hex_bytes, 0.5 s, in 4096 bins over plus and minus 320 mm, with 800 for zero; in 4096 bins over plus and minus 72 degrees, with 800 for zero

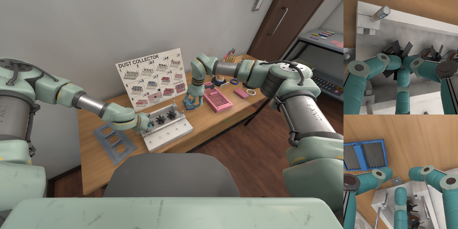R 126 498 469, 0 100 0, -36 0 -93, 26, tips 0 -21 147, 18 10 146, -18 10 146. L -135 542 353, 16 87 46, 30 -49 82, 6, tips 0 12 145, 10 -2 144, -11 -2 144. Base. Head 0 52. Camera 593, 0 79 61, 100 0 0

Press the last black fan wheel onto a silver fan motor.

800800800800800800D0980080080080080080080080080080782A7DE91C8177A8EF98008638318597CD8307AA7CA82C800800800800800
